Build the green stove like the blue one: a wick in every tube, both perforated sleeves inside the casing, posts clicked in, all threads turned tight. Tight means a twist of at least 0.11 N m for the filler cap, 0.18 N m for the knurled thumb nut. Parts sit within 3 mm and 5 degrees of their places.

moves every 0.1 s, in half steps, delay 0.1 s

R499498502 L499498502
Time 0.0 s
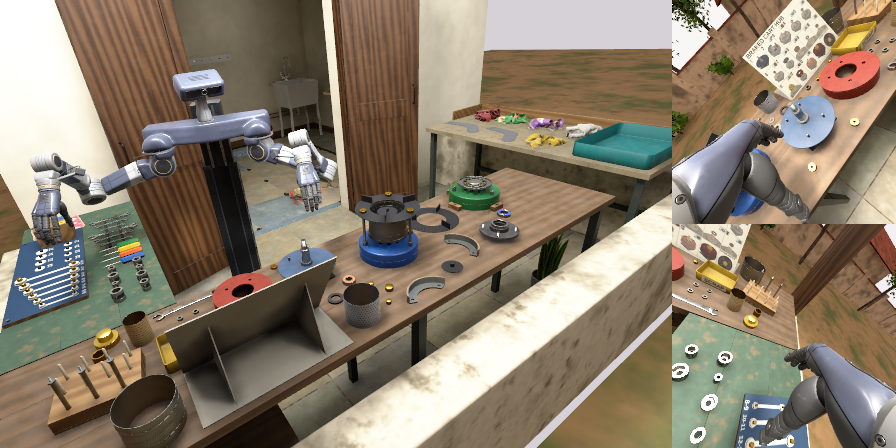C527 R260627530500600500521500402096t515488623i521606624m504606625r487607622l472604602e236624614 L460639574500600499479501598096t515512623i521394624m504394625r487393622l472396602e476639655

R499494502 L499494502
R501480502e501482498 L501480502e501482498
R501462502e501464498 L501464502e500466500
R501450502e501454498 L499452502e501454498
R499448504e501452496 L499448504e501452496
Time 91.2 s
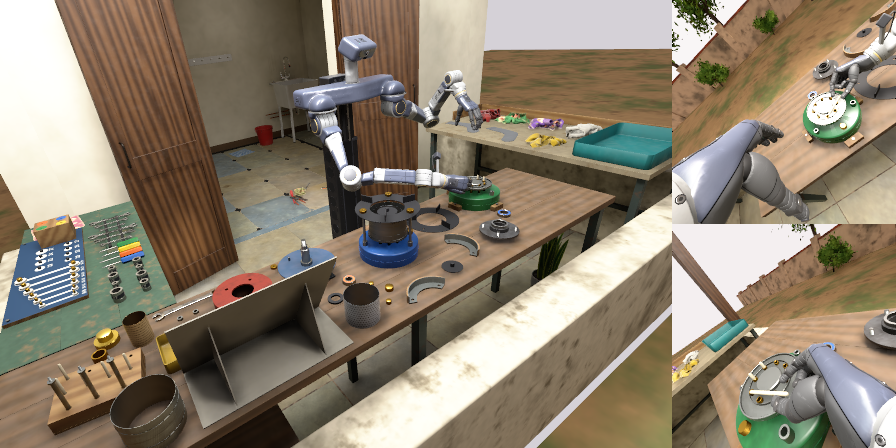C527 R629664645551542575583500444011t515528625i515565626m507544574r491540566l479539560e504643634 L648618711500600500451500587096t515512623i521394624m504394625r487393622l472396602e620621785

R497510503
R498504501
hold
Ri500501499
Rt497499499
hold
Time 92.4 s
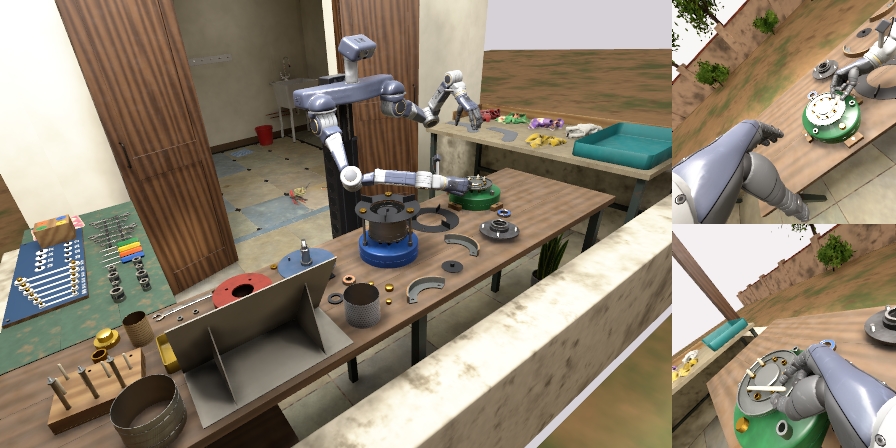C527 R629665645551542575583500444006t517532625i515562626m507544574r491540566l479539560e504644635 L647618711500600500451500587096t515512623i521394624m504394625r487393622l472396602e620621785

Ri500494500
Rt498505500i500494500
Rt499505500i501493500
Rt499506500i501492499
Rt500503499i501495498
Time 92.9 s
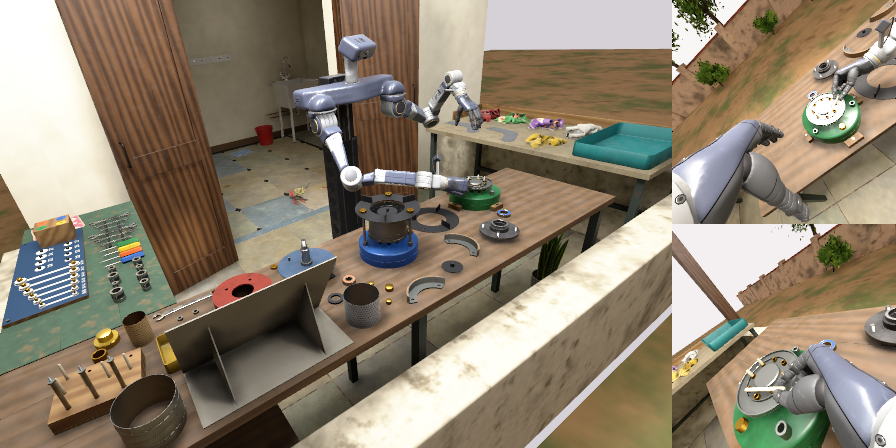C527 R629665645551542575583500444000t515538625i516556627m507544574r491540566l479539560e504644635 L647618711500600500451500587096t515512623i521394624m504394625r487393622l472396602e620621785

Rt500507497i501492497m500500498r500500498l500500498
Rm500500497r500500497
Rt500508497i501490497m500500497l501500497
Rm500500497r500500497
Rt500507498m500500497r500500497l501501498
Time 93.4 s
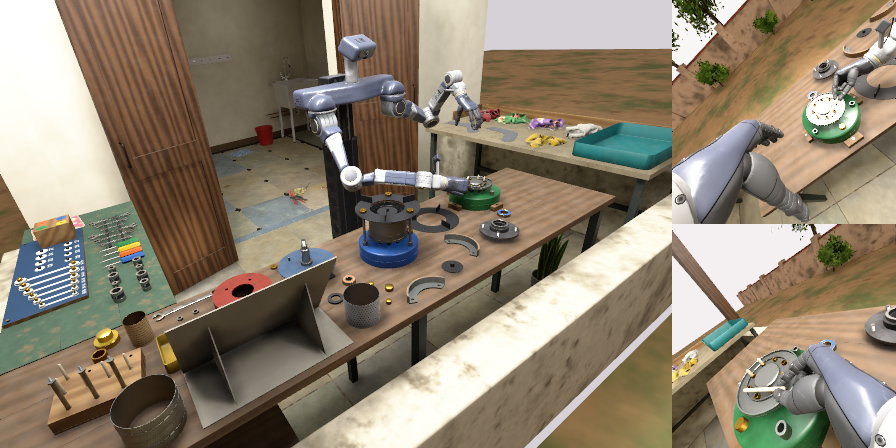C527 R629665645551542575583500444000t515539624i516556626m507544570r491540563l479539557e504644635 L647618711500600500451500587096t515512623i521394624m504394625r487393622l472396602e620621785

hold
Rm500500497r499501498l500501498
hold
R496494499e500492492
R496486499
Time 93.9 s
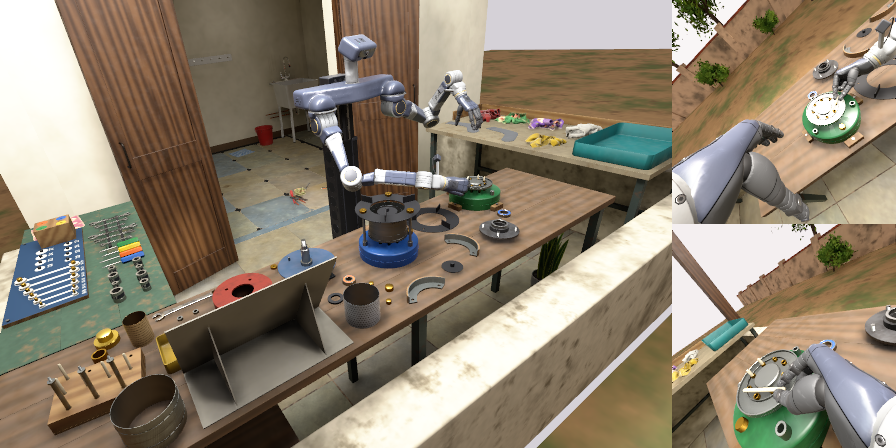C527 R629665645551542575583500444000t515539625i516555626m507544567r490541560l479541554e504643634 L647618711500600500451500587096t515512623i521394624m504394625r487393622l472396602e620621785

R496480499t501507498i501492498r500501499
R498478501i501493498r500501500
R498478501m500500501
R498482501
R496486501t501507498l500500501
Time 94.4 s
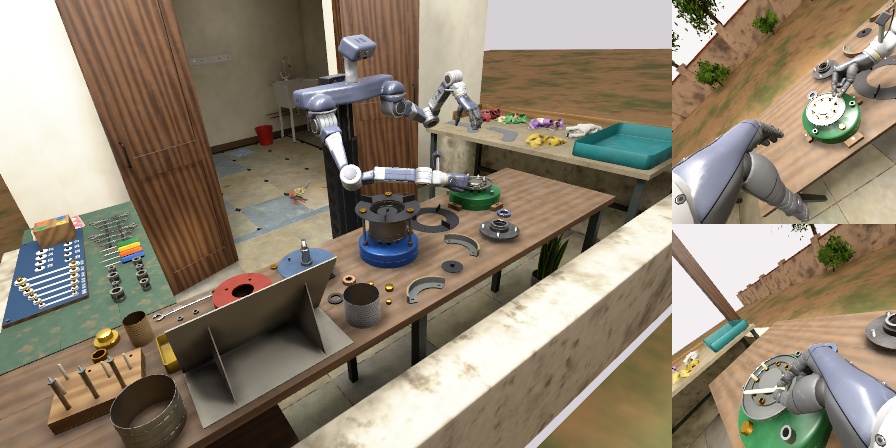C527 R629660645551542575583500444000t515538625i516555626m507544567r490541560l479541554e504641632 L647618711500600500451500587096t515512623i521394624m504394625r487393622l472396602e620621785

hold
R498496499
hold
hold
hold
R500480508485496502500
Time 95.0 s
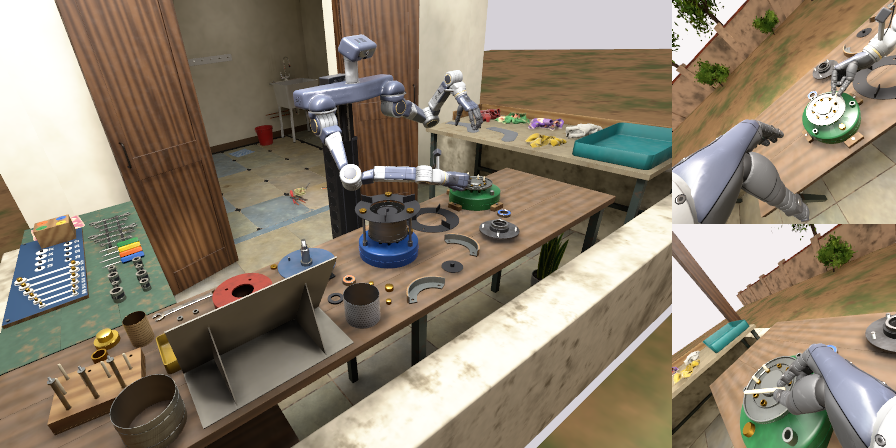C527 R629659645551542575583500444000t515538625i516555626m507544567r490542560l478541555e504641632 L648618711500600500451500587096t515512623i521394624m504394625r487393622l472396602e620621785

R505464514472492505500
R509456515465490505500
R508458517465490507500e525434467
R508456517465490507500e527430470
R508458517465490507500
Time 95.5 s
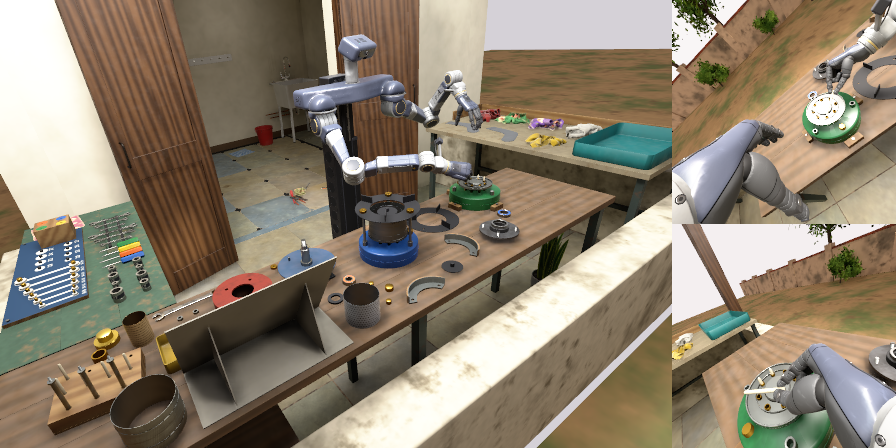C527 R631651648543563564587490452000t515538625i516555626m507544567r490542560l478541555e509626623 L648618711500600500451500587096t515512623i521394624m504394625r487393622l472396602e620621785

R507464519465490507500
R508470517464490505500
R507478519464490505500
R506486516465490507500
R507490519467490508500
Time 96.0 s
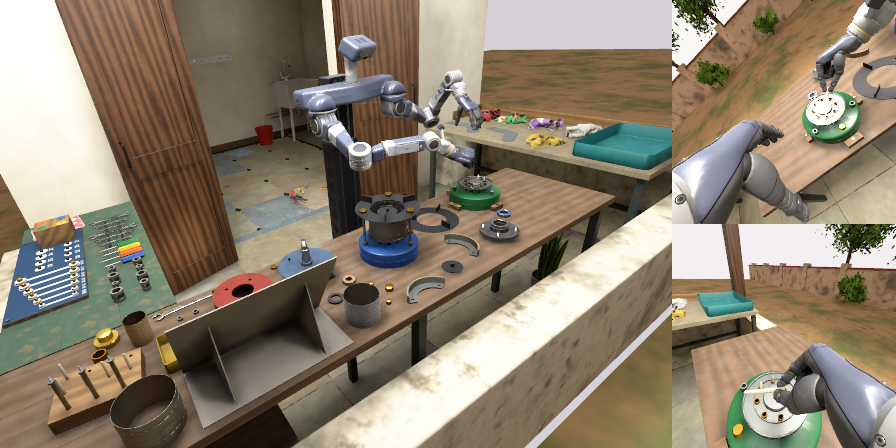C527 R634644652533584543592481465000t515538625i516555626m507544567r490542560l478541555e516612622 L647618711500600500451500587096t515512623i521394624m504394625r487393622l472396602e620621785

R507492519465490507500
R507490519465490505500e534458513
R507490519465490505500t502507498i501494498m500500501r500500501e531456515
R506492518465490505500
R507492519465490505500
